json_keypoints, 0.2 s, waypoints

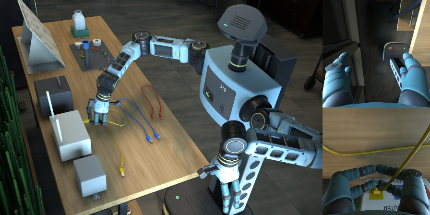R 558 -242 858, 34 0 -94, 0 100 0, 0, tips 19 -7 109, 19 7 109, -19 10 110, -19 -8 110. L 342 370 1041, 0 0 -100, 0 -100 0, 112, tips 19 66 131, 19 -66 131, -19 -66 131, -19 66 131. Base. Camera 817 835 1863, -37 -68 -64, -90 43 7
{"right": {"points": [517.0, -242.4, 970.7, 558.2, -252.2, 858.0, 558.1, -232.2, 858.0], "thumb": [18.6, -6.8, 109.0], "index": [18.6, 6.9, 109.4], "middle": [-18.6, 10.2, 109.7], "ring": [-18.6, -7.8, 109.8]}, "left": {"points": [341.9, 370.0, 1160.7, 341.7, 304.0, 1040.8, 341.7, 435.7, 1040.6], "thumb": [18.6, 66.1, 131.1], "index": [18.6, -66.1, 131.0], "middle": [-18.6, -66.1, 131.0], "ring": [-18.6, 66.1, 131.0]}, "base": [0.0, 0.0, 0.000]}

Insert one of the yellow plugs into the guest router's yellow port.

{"right": {"points": [517.4, -243.4, 969.2, 558.6, -253.2, 856.4, 558.5, -233.2, 856.4], "thumb": [18.6, -0.8, 104.0], "index": [18.6, -3.1, 101.4], "middle": [-18.6, -2.8, 100.7], "ring": [-18.6, 3.2, 100.8]}, "left": {"points": [341.8, 369.9, 1160.7, 341.7, 303.9, 1040.8, 341.7, 435.6, 1040.7]}}
